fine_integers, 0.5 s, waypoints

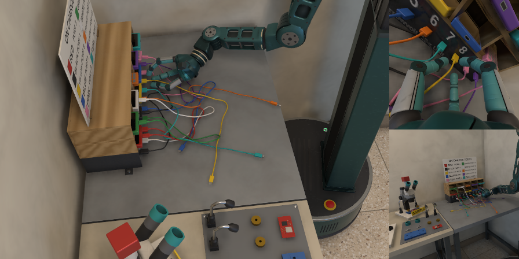R 589 86 42, 92 28 -26, 34 -92 22, 31, tips 0 -22 153, 19 11 152, -24 14 151. Base. Camera 245 1081 1058, 13 -61 -78, -99 -14 -6
58949,8567,4220,-23859,-6369,-18842,3073,0,-2210,15272,1863,1075,15232,-2372,1370,15111,0,0,0

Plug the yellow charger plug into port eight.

56958,8088,4876,-23839,-6348,-18853,2805,0,-2190,15278,1891,1057,15229,-2095,1183,15348,-8,1,-1
